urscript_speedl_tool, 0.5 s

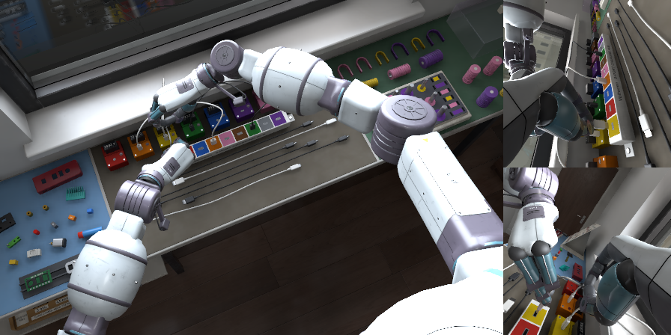R -237 1155 582, -44 88 -18, -81 -47 -34, 0, tips 24 50 134, 28 65 136, 9 56 79. L -222 1208 520, -29 76 59, -77 18 -61, 0, tips 19 -50 154, 25 -70 156, 9 -55 84. Base. Camera 1299, 0 93 37, 100 0 0

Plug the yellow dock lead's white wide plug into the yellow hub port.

speedl(in_tool([0.000, -0.007, 0.012, 0.00, 0.00, 0.00]), a=5) # right
rq_move(255) # right
set_thumb([0.000, 0.000, 0.000]) # right
set_index([0.000, 0.000, 0.000]) # right
set_middle([0.000, 0.000, 0.000]) # right
speedl(in_tool([0.007, 0.001, 0.012, -0.07, 0.06, -0.04]), a=5) # left
rq_move(254) # left
set_thumb([0.000, 0.000, 0.000]) # left
set_index([0.000, 0.000, 0.000]) # left
set_middle([0.000, 0.000, 0.000]) # left
set_base([0.000, 0.000, 0.000])
